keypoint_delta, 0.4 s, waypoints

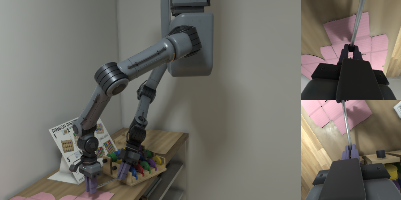R -152 623 1300, -38 85 -37, -71 0 71, 9. L -270 624 1182, 0 100 0, 71 0 -70, 19. Base. Camera 677, -1 20 98, 100 3 0

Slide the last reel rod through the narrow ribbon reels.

R501500499507500491488500509 L500500500487500514514500487 B500500500
